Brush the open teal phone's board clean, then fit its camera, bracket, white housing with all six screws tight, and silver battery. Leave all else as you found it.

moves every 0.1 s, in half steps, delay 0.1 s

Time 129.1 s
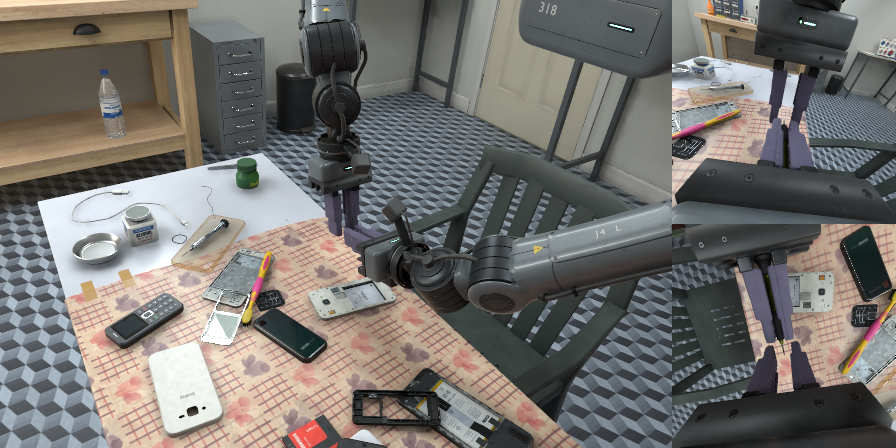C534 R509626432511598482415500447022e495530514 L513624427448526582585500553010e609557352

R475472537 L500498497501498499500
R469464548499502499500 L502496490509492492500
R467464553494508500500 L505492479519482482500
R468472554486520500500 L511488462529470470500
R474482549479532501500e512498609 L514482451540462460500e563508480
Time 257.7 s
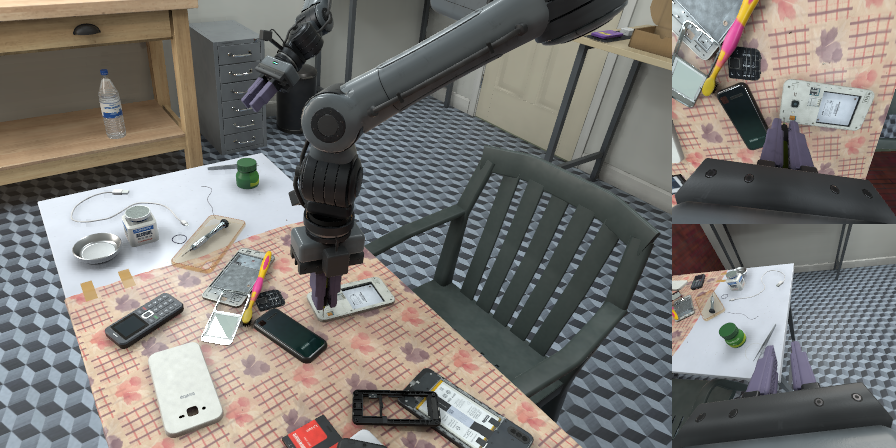C534 R454616544442557443430500571022e500535649 L502635396500600500597500525010e562521397

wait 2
L501504501
L500502500
L500500500500502500500
L500500500500494500500
L500498500500452500500
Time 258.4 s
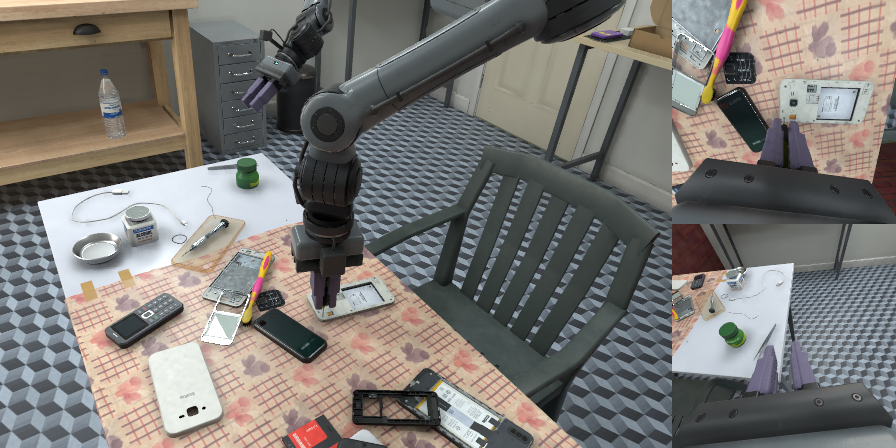C534 R454616544442558443430500571022e500535649 L502635396500600500597500524010e562521397

L500498500500408500500
L503500500500388500500
L501500501500384500500
L500500500500384500500
L500502500500386500500
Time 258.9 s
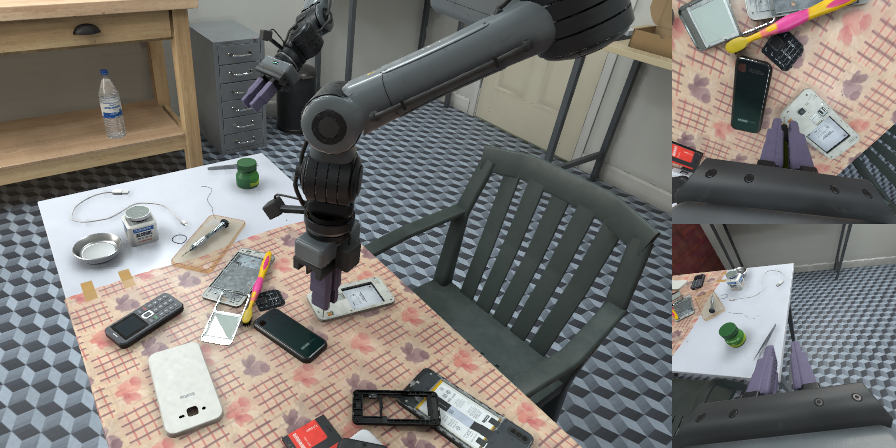C534 R454616544442558443430500571022e500535649 L502635396500600500540500592010e565527396

L501502501500384500500
L501500501500384500500e504516499
L499500501500384500500
L497500500500384500500
L500500500500384500500
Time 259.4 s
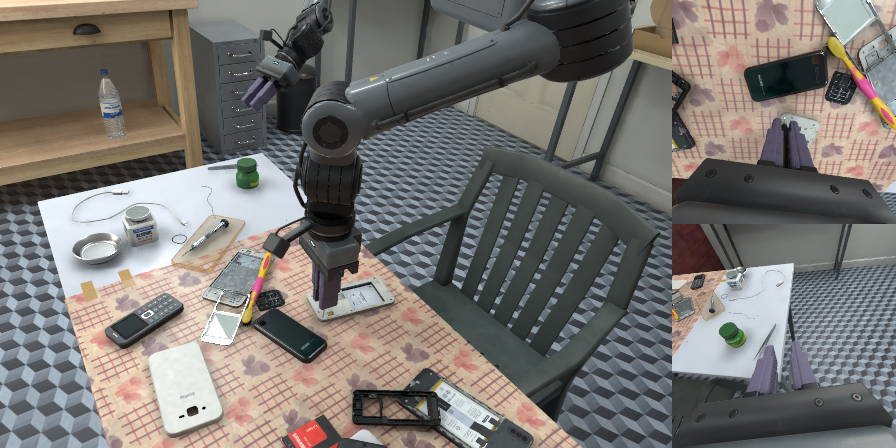C534 R454616544442558443430500571022e500535649 L502635397500600500435500576010e568532395

L499500501500386500500
L499500501500384500500
L499500501500384500500e501514501
L499500499500384500500
L499500499500384500500
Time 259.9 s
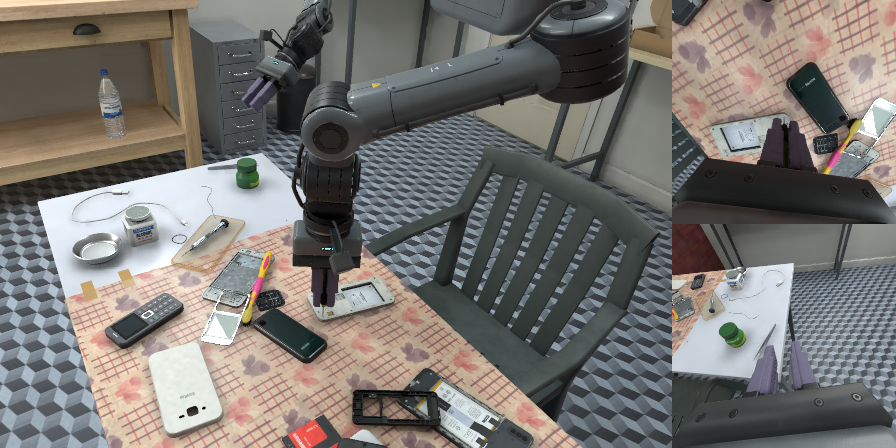C534 R454616544442558443430500571022e500535649 L502635397500600500403500476010e569537396

L500502500500384500500
L500500500500384500500
L499500499500384500500
L499500499500384500500e503510503
L500500500501384501500e499498499
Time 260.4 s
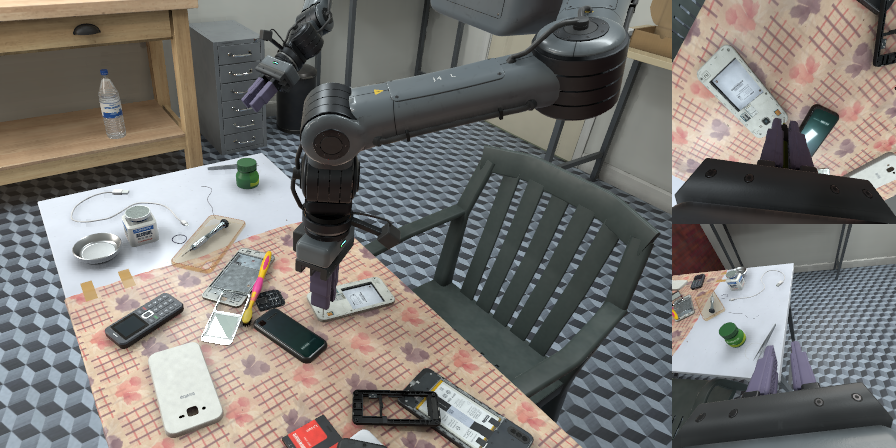C534 R454616544442558443430500571022e500535649 L502635396500600500479500402010e570542397

L500500500500384500500
L501500499500384500500e500500500
L501500499500384500500e501496499
L501500499501384501500
L501502501501392501500
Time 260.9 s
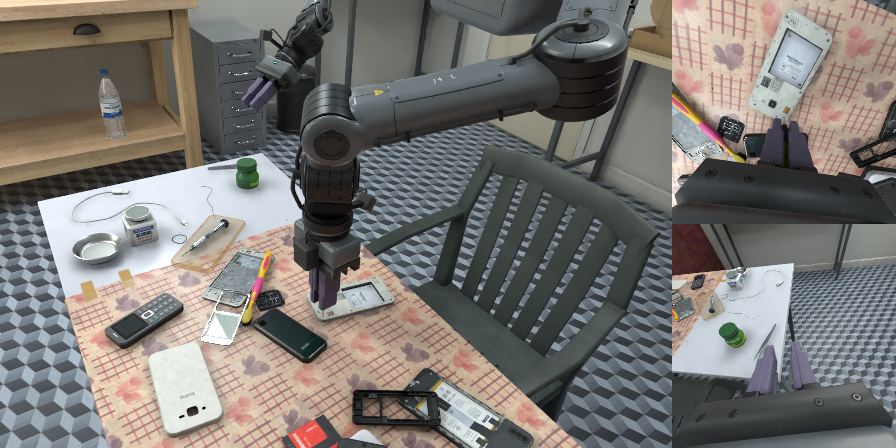C534 R454616544442558443430500571022e500535649 L502635396500600500578500438010e571543397

L500504500500432500500
L500504500
L500506500
L501508501500508500500
L501508501500550500500
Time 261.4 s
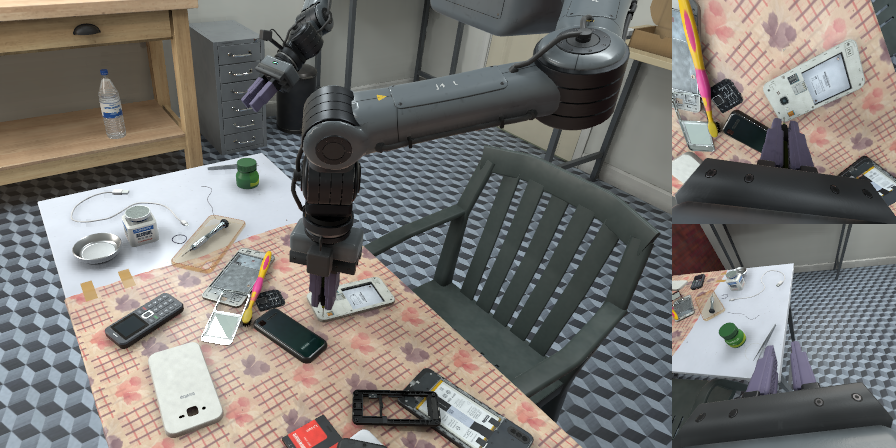C534 R454616544442558443430500571022e500535649 L502635396500600500597500474010e571544397

L501508501500594500500e494484497
L501508501500614500500
L501508501500618500500
L503508503499620501500
L503508503499620501500
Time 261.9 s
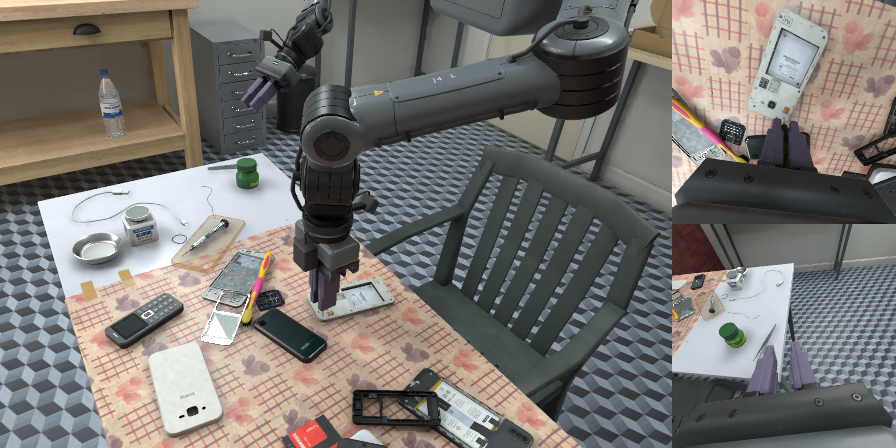C534 R454616544442558443430500571022e500535649 L502635396500600501539501408010e570540396

L503508503499618499500e492482500
L503508503499618499500e489478500
L503508503500620500500e493480498
L503508503500620500500
L503508503499618499500
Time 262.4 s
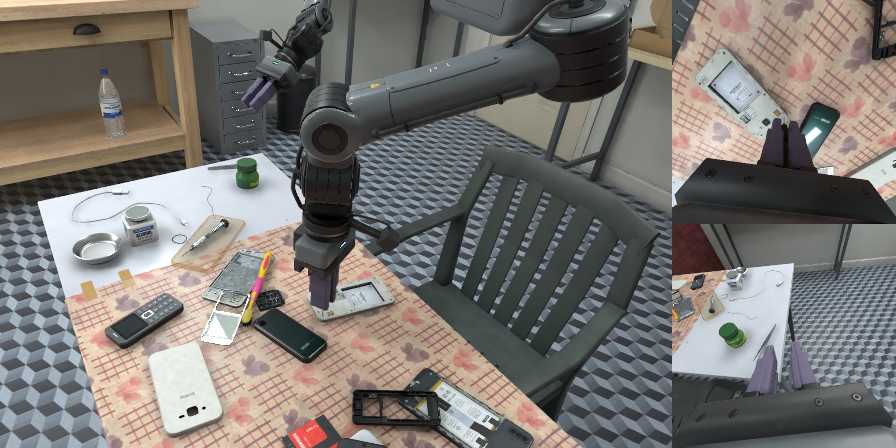C534 R454616544442558443430500571022e500535649 L502635397500600500443500418010e569536396

L503508503499618499500
L504508502500620500500
L504508502500620500500
L504508502500620500500
L504508502500618500500
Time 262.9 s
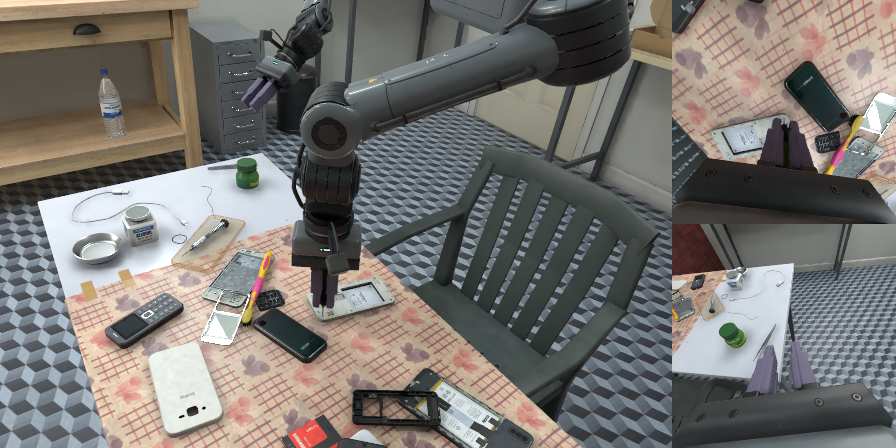C534 R454616544442557443430500571022e500535649 L502635397500600500403500526010e567530395

L504508502500618500500
L504508502499620499500
L503508500499620499500e484474507
L503508500500620500500
L503508500500618500500
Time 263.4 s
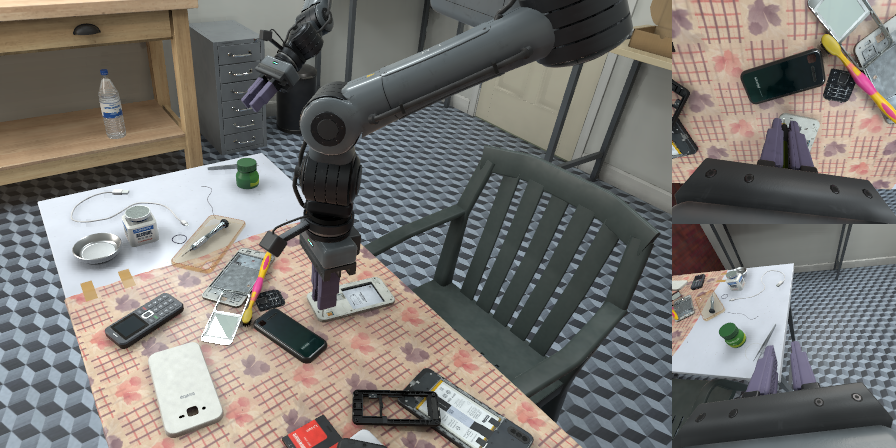C534 R454616544442557443430500571022e500535649 L502635397500600500480500598010e564524396

L503508500500618500500
L503508500500620500500e490488504
L503508500500620500500e496500501
L503508500499618499500e499508501
L501508501499610499500
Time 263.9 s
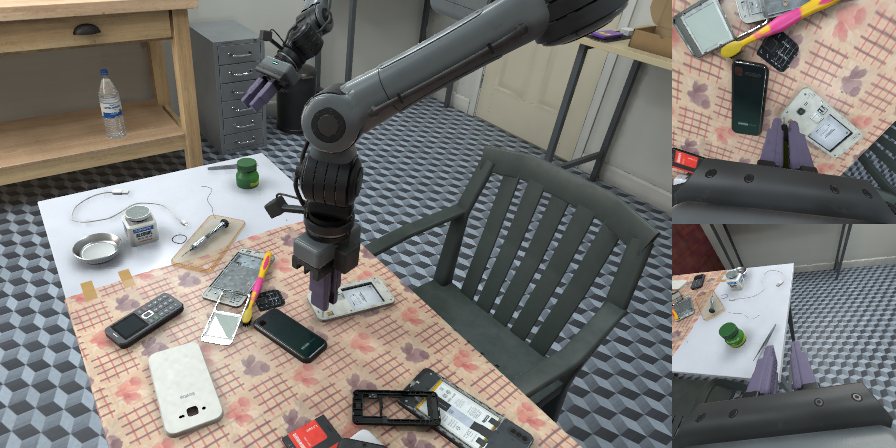C534 R454616544442557443430500571022e500535649 L502635396500600500579500561010e562522397

L503508500500570500500
L503508500500526500500
hold
hold
L503508500500502500500
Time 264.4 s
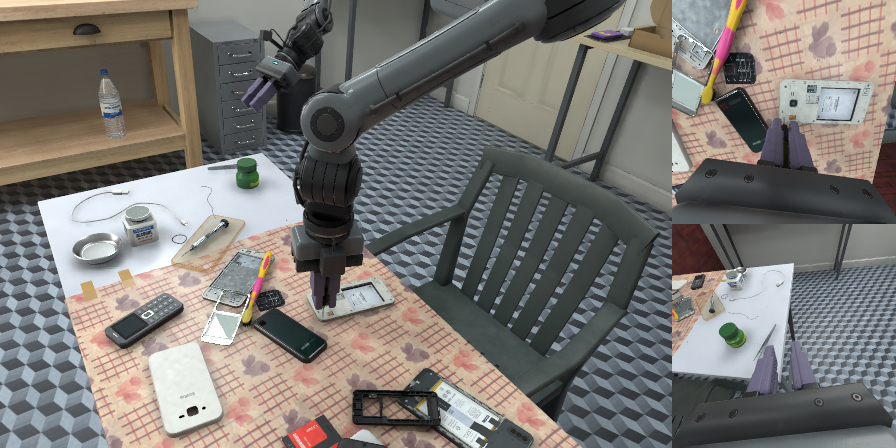C534 R454616544442557443430500571022e500535649 L502635396500600500597500524010e561520397

L503506500
L500504500
L500502500
L500500500
L500498500500476500500
L501498499500428500500
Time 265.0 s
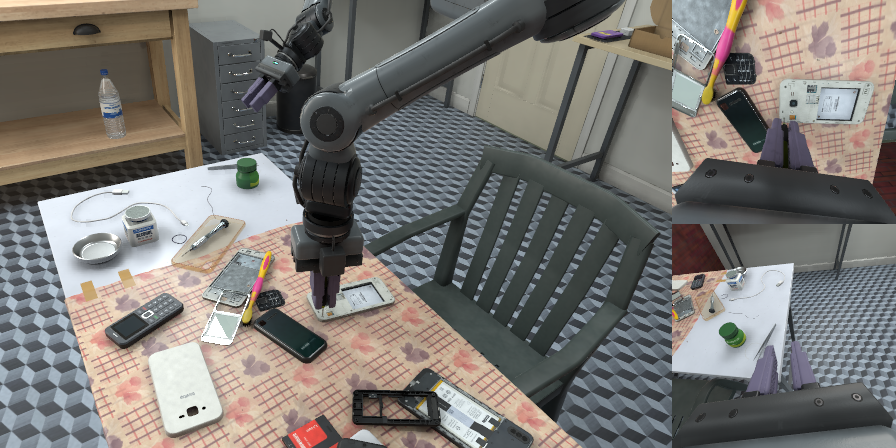C534 R454616544442558443430500571022e500535649 L502635396500600500595500531010e562521397

L501500499500394500500
L501502501500386500500
L501500501500384500500
L500500500500384500500
L500500500500384500500
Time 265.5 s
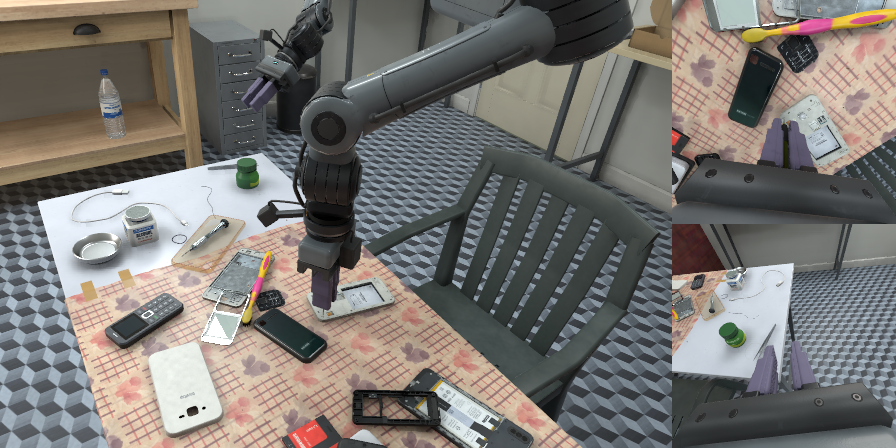C534 R454616544442558443430500571022e500535649 L502635396500600500519500598010e566527396

L501500501500384500500
L500500500500384500500e507516499
L499500501500384500500
L499500501500384500500
L499502501500384500500
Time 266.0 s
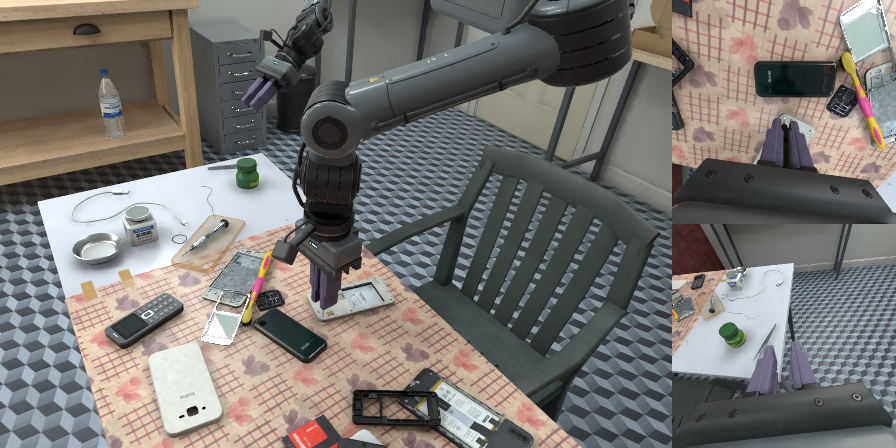C534 R454616544442558443430500571022e500535649 L502635397500600500420500560010e568533395

L499500501500384500500
L500500500500384500500e504514502
L499500499500384500500
L499500499500386500500
L500500500500384500500
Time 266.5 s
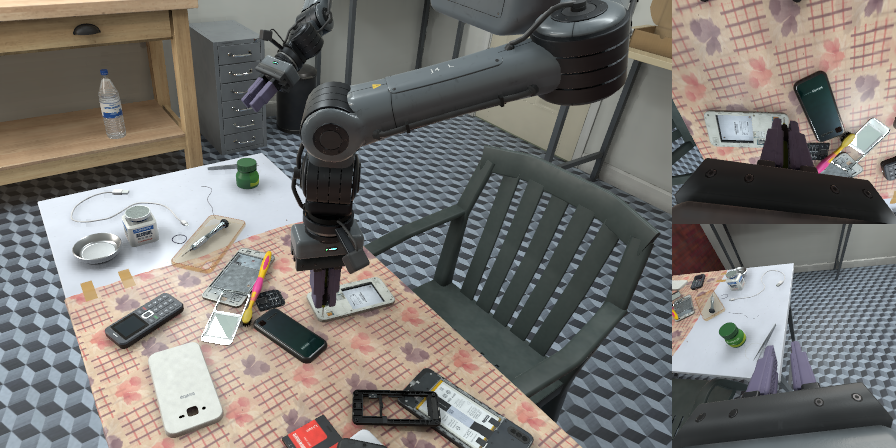C534 R454616544442558443430500571022e500535649 L502635397500600500411500455010e569538396

L500500500500384500500
L500500500500384500500
L499500499500384500500e500512503
L499500499500384500500
L499500499500384500500e500500500
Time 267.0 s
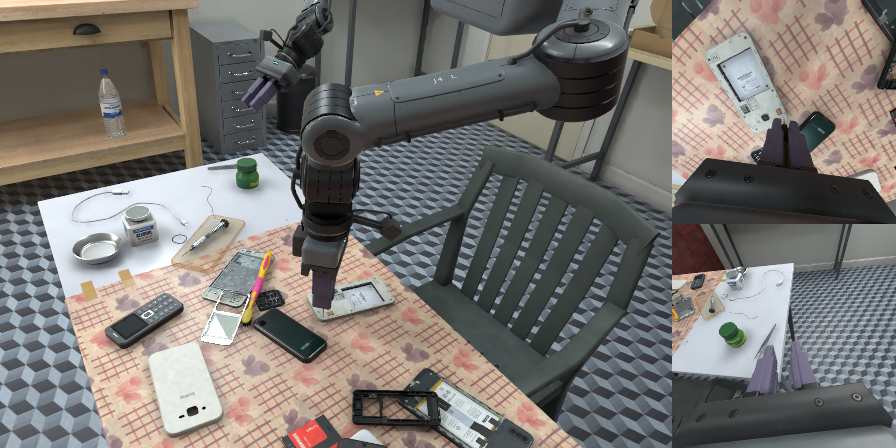C534 R454616544442558443430500571022e500535649 L502635396500600500501500400010e570543397

L500502500500384500500
L500500500501384501500e499496499
L503500500501386501500
L501500499500384500500
L501504499500410500500
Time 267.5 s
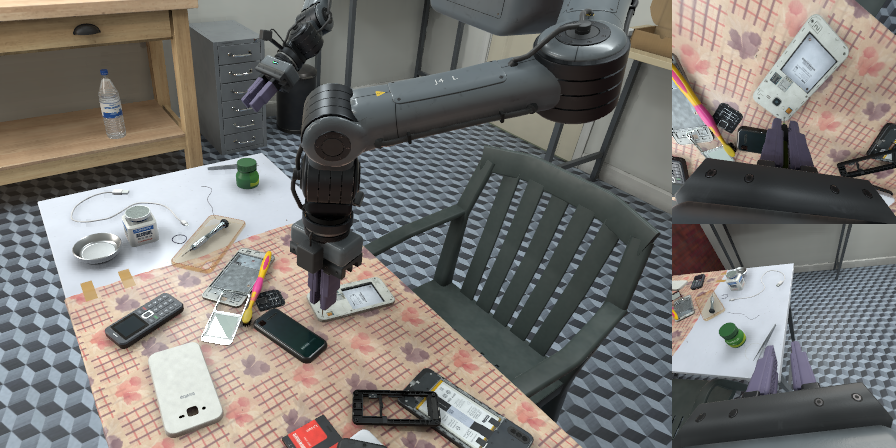C534 R454616544442558443430500571022e500535649 L502635396500600500585500447010e571542396

L499504501500458500500
L500506500
L501508501
L501508501500528500500
L503508503500574500500e499484496
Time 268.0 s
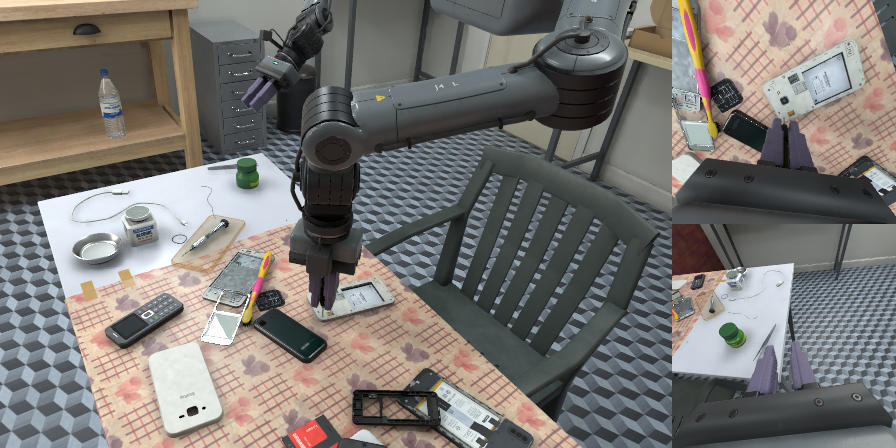C534 R454616544442558443430500571022e500535649 L502635396500600500594500467010e571545397

L503508503500606500500
L503508503500618500500
L503508503500620500500
L503508503500618500500
L503508503499618499500e493480498
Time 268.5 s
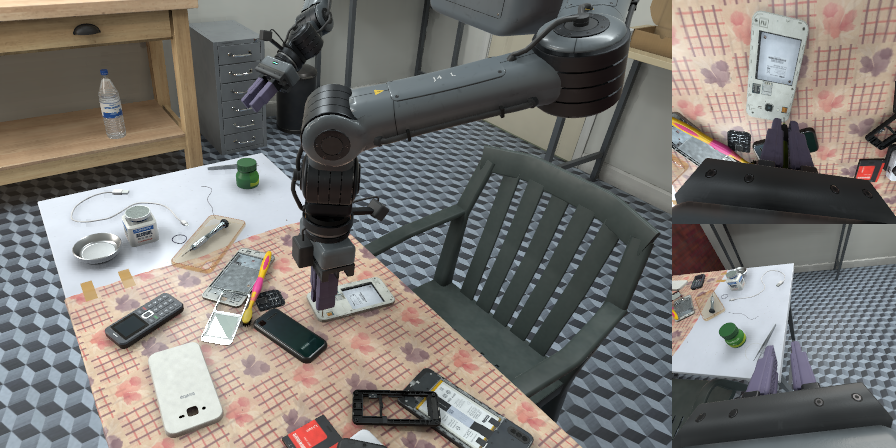C534 R454616544442557443430500571022e500535649 L502635396499600500528500404010e570541396

L503508503499620499500
L503508503499620499500
L503508503500620500500
L504508502500618500500
L504508502500618500500
